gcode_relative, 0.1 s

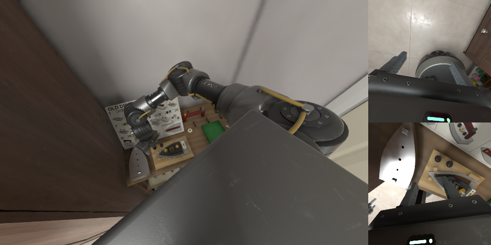R 452 -99 929, 1 0 -100, 34 -94 0, 60. L -57 451 570, 0 0 -100, 93 -36 0, 110. Base. Head -40 55. Camera 105 -47 1609, 44 -37 -82, -64 -77 0

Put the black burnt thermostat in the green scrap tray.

T1 G91 G1 X-8.7 Y-19.1 Z-0.9 A-0.1 B-0.1 C9.5 S59.6
